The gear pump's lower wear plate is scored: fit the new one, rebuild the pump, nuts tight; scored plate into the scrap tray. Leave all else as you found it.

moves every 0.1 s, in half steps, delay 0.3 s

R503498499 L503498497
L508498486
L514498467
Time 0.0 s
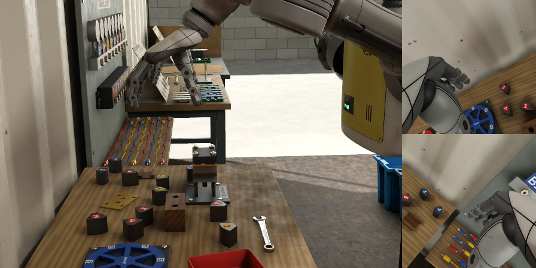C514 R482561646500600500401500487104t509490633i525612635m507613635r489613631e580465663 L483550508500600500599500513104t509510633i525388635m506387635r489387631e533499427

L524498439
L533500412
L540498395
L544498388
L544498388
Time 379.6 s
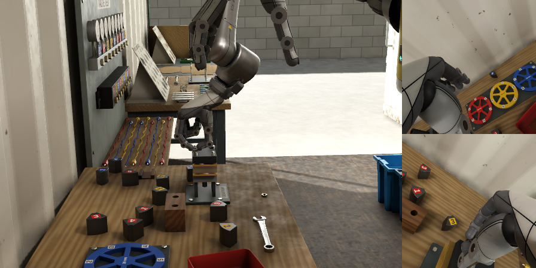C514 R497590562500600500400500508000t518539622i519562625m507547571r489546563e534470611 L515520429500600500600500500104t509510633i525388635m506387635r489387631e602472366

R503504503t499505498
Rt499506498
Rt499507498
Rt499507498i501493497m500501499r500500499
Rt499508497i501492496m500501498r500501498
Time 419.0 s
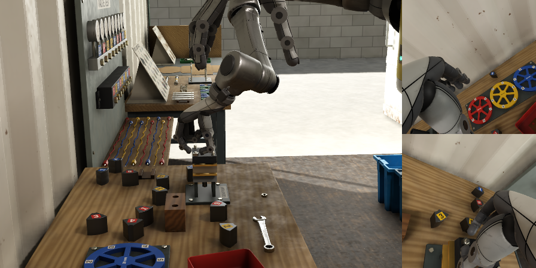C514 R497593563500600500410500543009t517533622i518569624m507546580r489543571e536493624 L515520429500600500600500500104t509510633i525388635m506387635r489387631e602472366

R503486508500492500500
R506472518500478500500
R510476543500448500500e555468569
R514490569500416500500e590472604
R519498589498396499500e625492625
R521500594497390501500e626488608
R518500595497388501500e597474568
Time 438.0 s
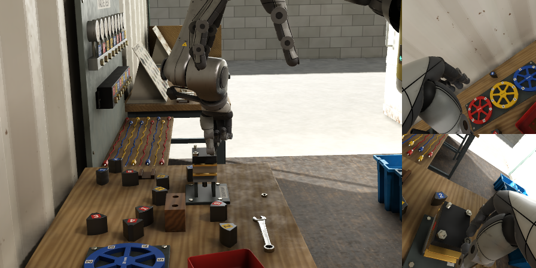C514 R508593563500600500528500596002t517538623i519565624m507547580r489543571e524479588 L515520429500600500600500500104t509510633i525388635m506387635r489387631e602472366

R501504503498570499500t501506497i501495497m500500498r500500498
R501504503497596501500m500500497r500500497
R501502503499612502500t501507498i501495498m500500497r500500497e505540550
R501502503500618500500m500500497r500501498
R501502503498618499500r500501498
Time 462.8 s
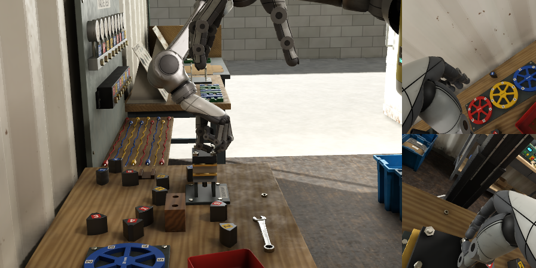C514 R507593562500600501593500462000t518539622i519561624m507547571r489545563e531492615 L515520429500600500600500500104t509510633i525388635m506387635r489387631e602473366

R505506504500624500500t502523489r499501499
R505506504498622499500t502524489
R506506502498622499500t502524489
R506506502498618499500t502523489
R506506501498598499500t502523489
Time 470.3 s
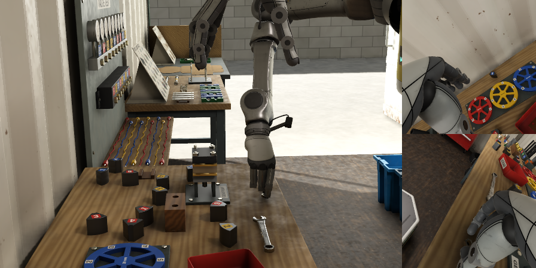C514 R540622565500600500496500400011t516531622i518570624m507547580r489544571e557511648 L515520429500600500600500500104t509510633i525388635m506387635r489387631e602472366

Rt501505500i501494500
Rt501506500i501494500
Rt501506500i500494500
Rt500503499i500497498
Rt501507497i501494496m500500498r500500498
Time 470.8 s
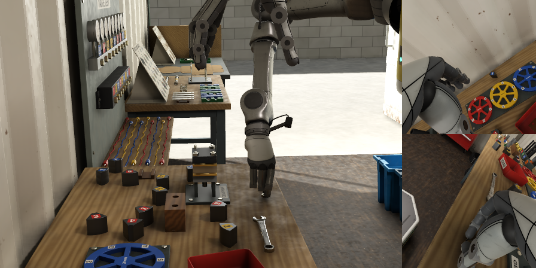C514 R540622565500600500496500400000t518539623i519562625m507547580r489544571e557511648 L515520429500600500600500500104t509510633i525388635m506387635r489387631e602472366

Rt501510495i502491494m500500496r500500497
Rt501510496r500500497
Rt501510496m500500497r500500497
Rt501510496m500500497r500500497
R504498502t501510496m500500497r500500497
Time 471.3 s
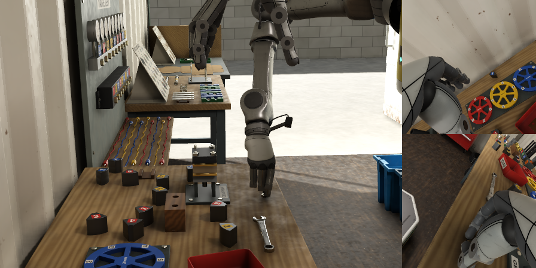C514 R540622565500600500496500400000t518539623i519562624m507547576r489544568e557511648 L515520429500600500600500500104t509510633i525388635m506387635r489387631e602472366

R502494501t501507497i501493497m500500497r500501497
R502488501t500505498i500496498m500500497r500501497
R502484501m500501498
R502478501r500501499
R500476500r500501500
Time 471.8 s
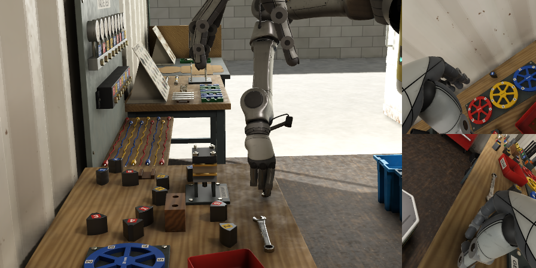C514 R540621565500600500496500400000t518539623i519562624m507547572r489544564e557510648 L515520429500600500600500500104t509510633i525388635m506387635r489387631e602472366

R503484499
hold
hold
R500498500500496500500
R500486500500478500500
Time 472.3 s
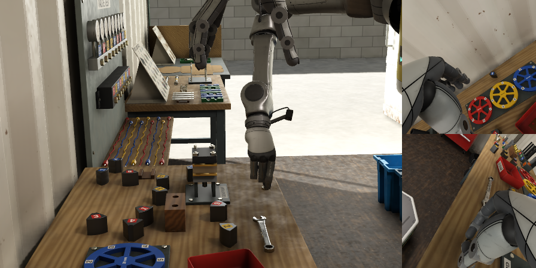C514 R541617565500600500496500400000t518539623i519562624m507548571r489546563e557506648 L515520429500600500600500500104t509510633i525388635m506387635r489387631e602472366

R499472497500454500500
R499454491500424500500t500505498i501495498
R500442489500398500500t500506497i501494497
R500436489503386499500t500507497i501493497m500501499r500500499
R499436491503382499500t500508497i501492496m500501498r500501498
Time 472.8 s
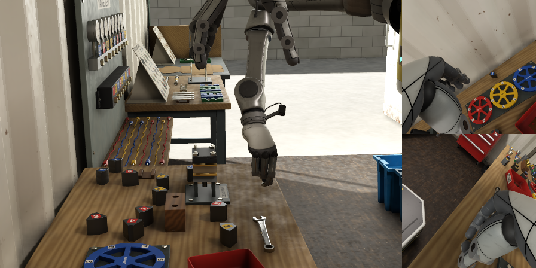C514 R540613565500600500519500402000t518539623i519562624m507548571r489546563e554503646 L515520429500600500600500500104t509510633i525388635m506387635r489387631e602472366

R496440494503378499500t501509497
R493448497503378499500t501510496i502491495m500500498
R487456501503380499500t501510496
R481462503503380499500t501510496
R477468508503380499500t501510496e463464399
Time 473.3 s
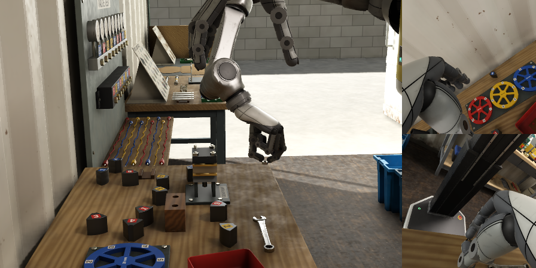C514 R539598563499600499594501467000t518539623i519562624m507549569r489547561e538490627 L515520429500600500600500500104t509510633i525388635m506387635r489387631e602472366

R470476513503380499500t500510496e472458403
R463482519502380501500t500510496e482464416
R457488523504380502500t500510496e490466433
R450494526504378502500t500510496e495466450
R444498528502380501500t500510496e502482486
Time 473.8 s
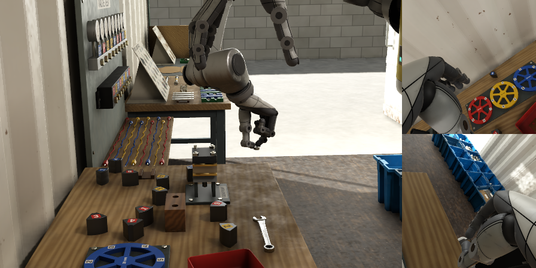C514 R532590565500600499566501575000t518539623i519562624m507548568r489547561e527478600 L515520429500600500600500500104t509510633i525388635m506387635r489387631e602472366

R442498529502380501500t500510496e508482512
R441498531501380503500t500510496e517484538
R438498532499378502500t500510496e526484561
R436498532499380502500t500510496e539492597
R435498529499382502500t500510496e552502618
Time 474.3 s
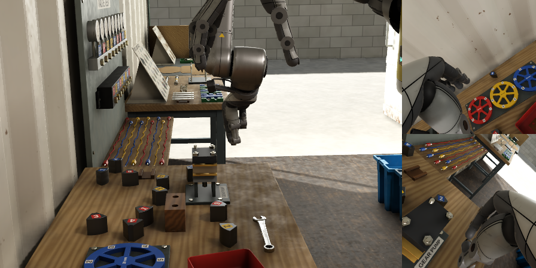C514 R518589571501600499475501597000t518539623i519562624m507548568r489547561e528472597 L515520429500600500600500500104t509510633i525388635m506387635r489387631e602472366

R438498528500388504500t500510496e562514624
R450498524500412504500t500510496e557514601
R464498517498438504500t500510496e544516571
R481498509499466502500t500510496e526512541
Rt500510496
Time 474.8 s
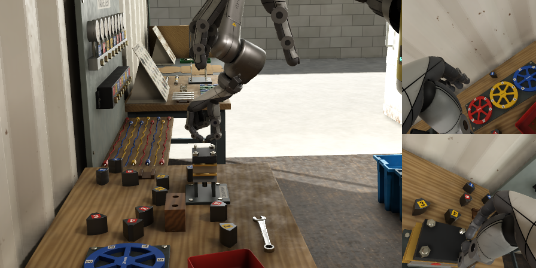C514 R502589578501600501404501528000t518539623i519562624m507548568r489547561e539471621 L515520429500600500600500500104t509510633i525388635m506387635r489387631e602472366

R502498501t500508496i501492496r500500499
R503498499497500501500t500506498i500495498
Rt500505498i500496498m500500501r500499501
Rt500505498m500500502r500499502
Rt500505498m500500503
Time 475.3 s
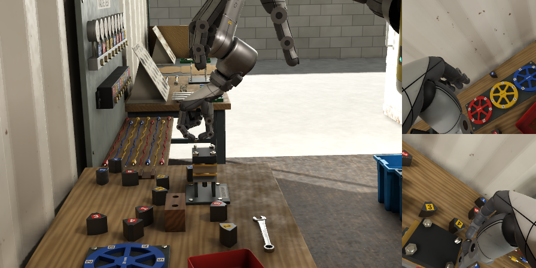C514 R498589580500600500400500507000t518539622i519562624m507548568r489547560e545473631 L515520429500600500600500500104t509510633i525388635m506387635r489387631e602472366

R501500494t500505498r500500502
R498500488
R497500486
R497500488
R499502493
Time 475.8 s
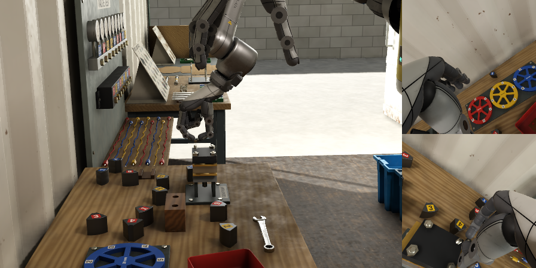C514 R498589579500600500400500507000t518540622i519562624m507548571r489546563e545473630 L515520429500600500600500500104t509510633i525388635m506387635r489387631e602472366

R501504498
R502504501t500504499i501495498m500499501
R504504502
R504504502
R502504501
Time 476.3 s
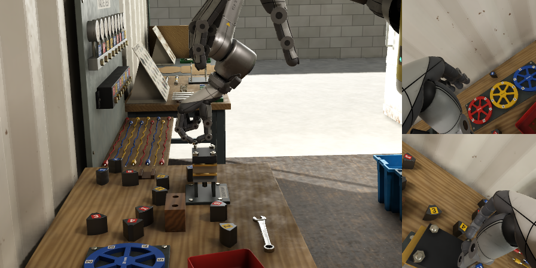C514 R497590577500600500400500507000t518540622i519562624m507548571r489546563e543474629 L515520429500600500600500500104t509510633i525388635m506387635r489387631e602472366

R502504501t500504498
R502504501t500504498
Rt500505498
R504502502t500503499i501495497m500501499
Rt500503499i501494497r500500499
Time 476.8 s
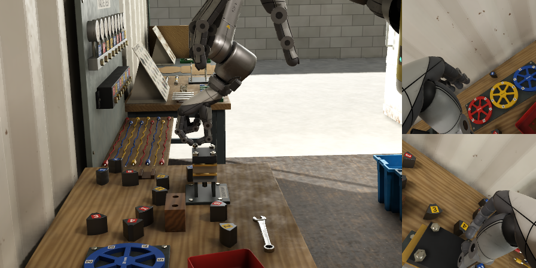C514 R497591577500600500400500507000t518541622i519562624m507547571r489546563e543475628 L515520429500600500600500500104t509510633i525388635m506387635r489387631e602472366

Rt500503499i501493497m500501498r500500498
Rt500503499i501493497m500500498r500501498
R504498502t500503499m500500498
Rt499503499i501493496r500501499
Rt500503499i502492496
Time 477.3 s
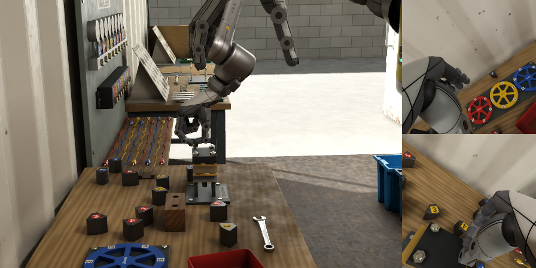C514 R496592577500600500400500507000t519546620i519560623m507548569r489546561e543475628 L515520429500600500600500500104t509510633i525388635m506387635r489387631e602472366

Rt500503499
Rt500503499
R504498502t500502500i501493497m500501499r500500499
Rt499497501i499497499
Rm500500502r500499502
Rt499498501m500499504r500498504
Rm500499504
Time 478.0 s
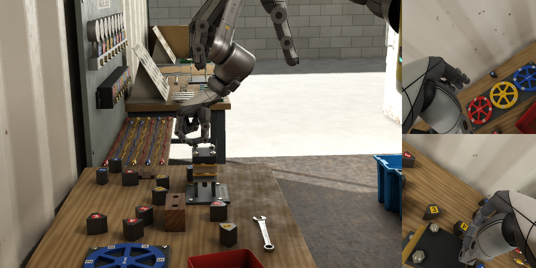C514 R496592577500600500400500507000t519547620i520559623m507548568r489547560e543475628 L515520429500600500600500500104t509510633i525388635m506387635r489387631e602472366

R502498501m500499503r500499503
hold
Rt500501500i501497499m500500502
Rt500501500
hold
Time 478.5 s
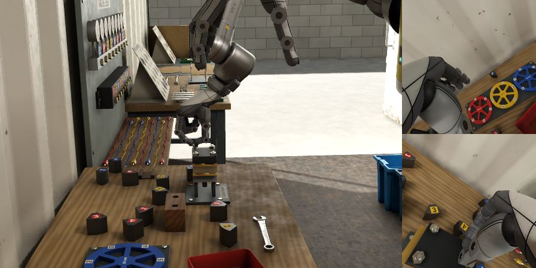C514 R496592577500600500400500507000t519544621i519559624m507547573r489545565e543475628 L515520429500600500600500500104t509510633i525388635m506387635r489387631e602472366

Rt499496500i499502499m500500502r500499502
Rt498491501i498507500m500500505r500499505
Rt498489501i498510500m500500506r500499506
Rm500499504
Rt499494500m500500502
Rt500498500i500501500
hold
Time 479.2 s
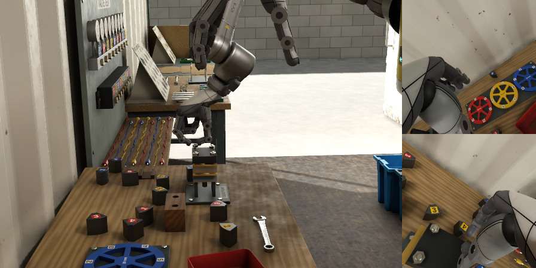C514 R496592577500600500400500507007t517534622i518568624m507547579r489543571e543475628 L515520429500600500600500500104t509510633i525388635m506387635r489387631e602472366

R505500504
R508500508
R508500508
R507500505
hold
R502500501
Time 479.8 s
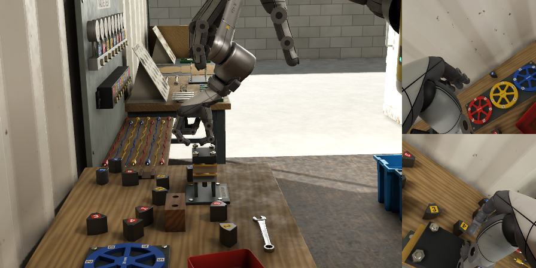C514 R497592577500600500400500507010t517532622i518569624m507547580r489544571e543475629 L515520429500600500600500500104t509510633i525388635m506387635r489387631e602472366

hold
hold
R501498503501504503500t500501500i500499500
R501500503501506503500t501505500i501495500
R502500501500506500500
R502498501500508500500t501505500i500495500
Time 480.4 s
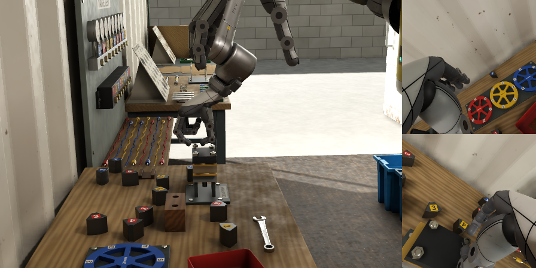C514 R497592578500600500400500508010t517532622i518569624m507547580r489544571e543476629 L515520429500600500600500500104t509510633i525388635m506387635r489387631e602472366

R502498501499510502500t501505500i500495500
R502500501500516500500t501505500i500495500
R502502501500542500500t500501500i500499500
R502504501500570500500t501505498i501496497m500500499r500500499
R502504501500594500500i501496497m500500497r500500497e455532444
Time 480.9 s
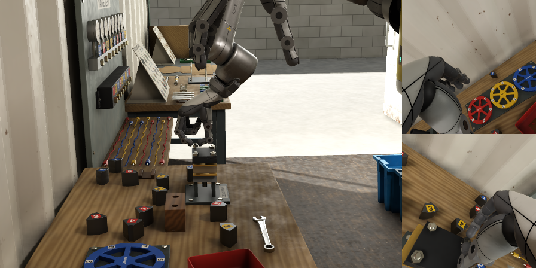C514 R497592578499600500401499516000t518539623i519563624m507547580r489544571e542477628 L515520429500600500600500500104t509510633i525388635m506387635r489387631e602472366

R502502501500608500500t501506498i501495498
R503502499503614499500m500500497r500500497
R503504499501616498500r500501498
R502504501501618498500m500500498
R502504501500618500500
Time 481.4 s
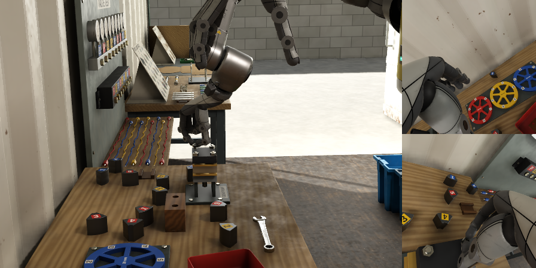C514 R497592578499600500438500579000t518539622i519562623m507547577r489544568e532485617 L515520429500600500600500500104t509510633i525388635m506387635r489387631e602472366

R502504501500618500500e483552473
R500504500500618500500
R500504500500618500500
R502504501498618499500
R501504503498616499500
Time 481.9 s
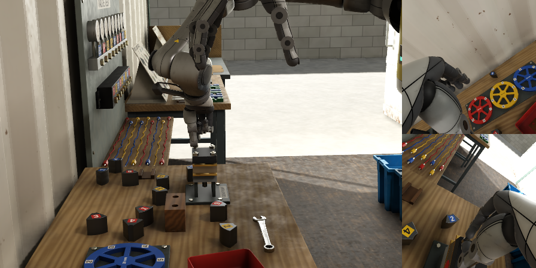C514 R497592577500600501528499596000t518539622i519562624m507547575r489544567e528495611 L515520429500600500600500500104t509510633i525388635m506387635r489387631e602472366

R501504503499618502500
R501504503499618502500
R501504503497618501500
R501504503498618499500e543522568
R500504504498618499500
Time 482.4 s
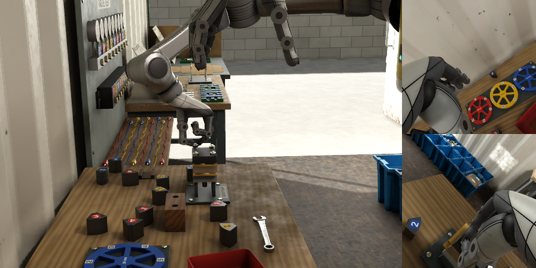C514 R497592577501600501598499522000t518540622i519562624m507547575r489544567e530507615 L515520429500600500600500500104t509510633i525388635m506387635r489387631e602472366

R500504504499618502500
R502504505499618502500
R502504505497618501500
R502506505497620501500
R503506503497620501500e562468557
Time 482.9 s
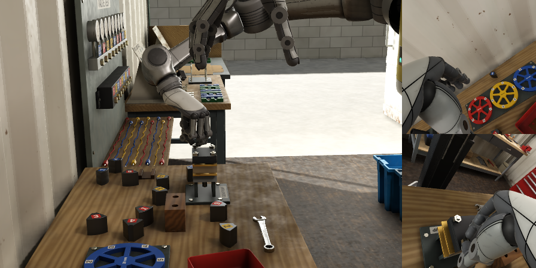C514 R496592577500600501559500419000t518539622i519562623m507547575r489545567e547510639 L515520429500600500600500500104t509510633i525388635m506387635r489387631e602472366

R503504503497614501500
R503504503497588501500
R504504502497562501500
R504504502499548502500
R503506499500546500500
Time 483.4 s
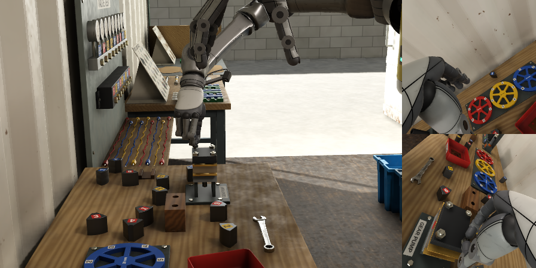C514 R496592578500600500461500408000t518539622i519562623m507547575r489545567e560500651 L515520429500600500600500500104t509510633i525388635m506387635r489387631e602472366

R503506497500544500500
R505506498500536500500
R504502495500528500500
R503500497500524500500e475466463
R502502501502522501500e493494491
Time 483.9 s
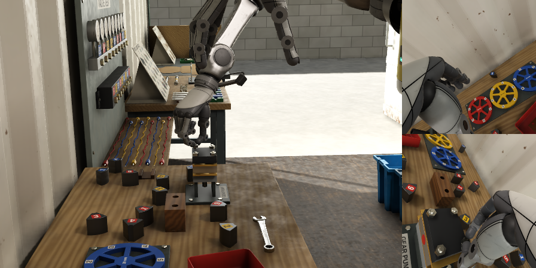C514 R496592578499600499428499431000t518538622i519561623m507547575r489545567e555485645 L515520429500600500600500500104t509510633i525388635m506387635r489387631e601472366

R501504507502524501500t501509498r500500499e496504498
R502504505502524501500t501509497m500500499e496504498
R500504504502522501500t502509497i501495498m500500498r500500498
R500504504502522501500t502510497i501493497e493504495
R500504504502522501500
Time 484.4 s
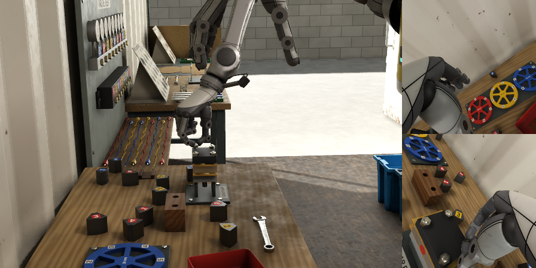C514 R497592577500600499414499449000t518538622i519561623m507547575r489545567e550475637 L515520429500600500600500500104t509510633i525388635m506387635r489387631e602472366

R500504504500522500500t502511496i501492496m500501498r500501498e491508492
R501504503500534500500e493512497
R499504502499568502500t502513496i501490496m500501498r500501498e487534499
R499504502501600503500e478566499
R503504503502616501500t502515495i502490495m500500498r500501498e470590494
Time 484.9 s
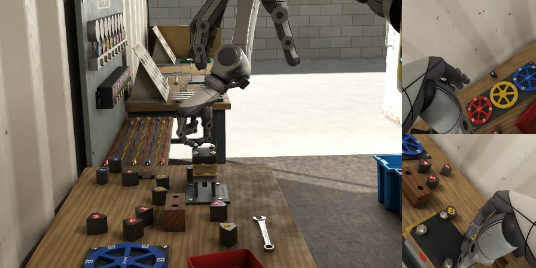C514 R497592577500600499405499469000t518538622i519561623m507548572r489545564e548475635 L515520429500600500600500500104t509510633i525388635m506387635r489387631e602472366

R505504504501614498500e460578472
R505502504501602498500
R506502502503580499500t502515494i502489494m500500498
R506502502503544499500
hold
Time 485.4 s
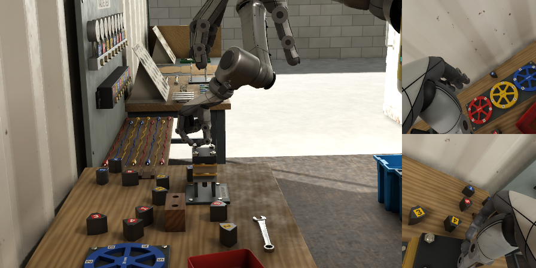C514 R497592578499600499416500555000t518538623i519561624m507548569r489547561e541491631 L515520429500600500600500501104t509510633i525388635m506387635r489387631e601472366

hold
hold
R504498502500500500500
hold
hold
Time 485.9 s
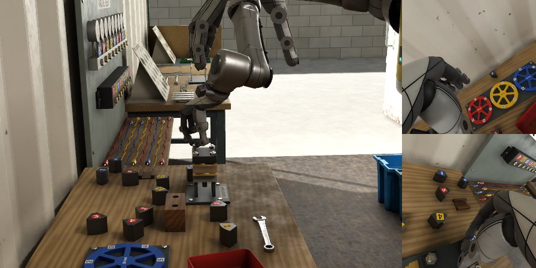C514 R497592578500600500435499576000t518539623i519562624m507548568r489547561e538492627 L515520429500600500600500500104t509510633i525388635m506387635r489387631e602472366

hold
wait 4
R504500502500504500500t502512495i502489495r500500499
R503502503500506500500t501505498i501495498
R503502503500502500500t500499500i500501500r500500501
R503502503500496500500r500500501
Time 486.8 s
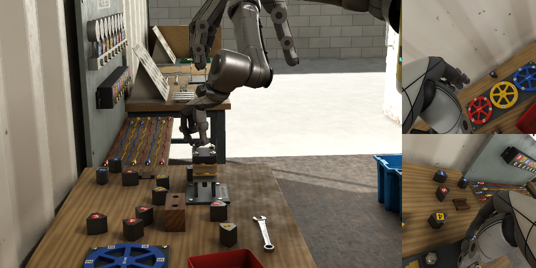C514 R497592577500600500435499576000t518539623i519562624m507548568r489547561e538492627 L515520429500600500600500500104t509510633i525388635m506387635r489387631e602472366

R503498503500490500500t500499500
R503496503500482500500t500498500i500502500
R501494503500460500500t499497500i499503500
R501492503500432500500t499494500i499506500m500499505r500498503e536486544
R501494503499408502500m500499506r500499505e551480559
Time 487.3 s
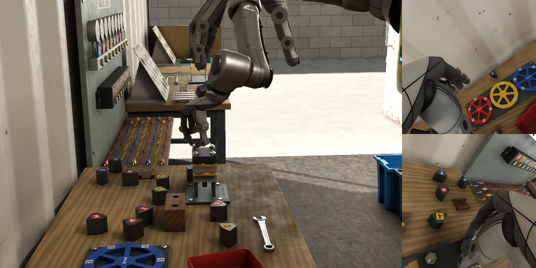C514 R497592578500600501434499575001t518538623i519563624m507548568r489547561e538492628 L515520429500600500600500500104t509510633i525388635m506387635r489387631e602472366

R503496503497392501500m499500508r500499506
R503498503498386499500m499500507r500499506e576502576
R503498503498384499500m500500506r500498505
R501498503497382501500m500500502
R499496502497382501500m500500502
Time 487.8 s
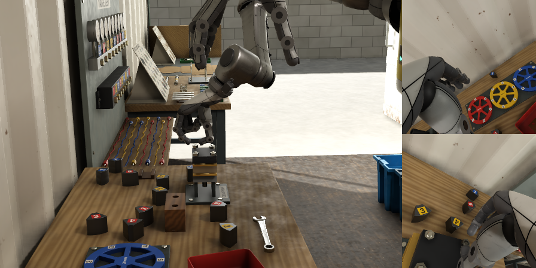C514 R497591578500600501400500510010t517532623i518569624m507547575r489545567e552489643 L515520429500600500600500500104t509510633i525388635m506387635r489387631e602472366

R498496499496384500500
R498496499496384498500e460480461
R500496500498384499500
R504500502501384498500e448530458
R502498501499384497500e445548455
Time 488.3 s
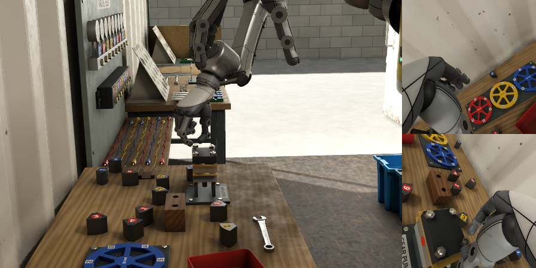C514 R496591577499600500442499418010t517532623i518569624m507547580r489543571e555483644 L515520429500600500600500500104t509510633i525388635m506387635r489387631e602472366

R503500503501386498500
R503498499501384498500
R502498496501384498500e433538417
R502498496503384499500
R503498499503384499500
